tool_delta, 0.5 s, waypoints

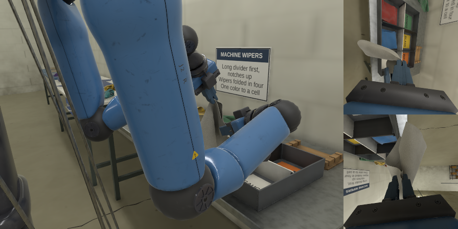R 158 272 722, -38 42 82, -86 16 -48, 15. L 116 178 753, 40 78 49, 75 -58 32, 2. Base. Camera 512, -1 29 96, 100 5 0

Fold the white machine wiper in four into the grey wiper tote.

R500500491500500500500 L500500500500500500498
